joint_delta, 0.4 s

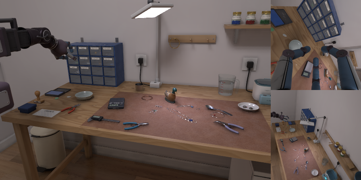R joints -92 35 40 0 -31 60, 20 727 294, -3 86 -51, 86 29 43, 36, tips 0 -26 147, 22 13 147, -22 13 147. Torso joints 699. Camera 717 -258 491, -30 89 -33, 95 31 -3

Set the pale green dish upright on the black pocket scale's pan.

R500500500501502500501t500500501i500500500m500500500 T452
